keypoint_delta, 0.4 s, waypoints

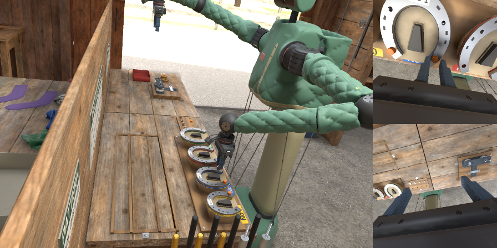R -134 294 1807, 0 100 0, -20 0 98, 110. L 257 719 1092, 0 100 0, -18 0 98, 21. Base. Camera 1664, 7 44 89, 99 -15 0

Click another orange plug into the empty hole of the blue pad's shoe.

R500500500 L499498499503499487498499514 B500500500
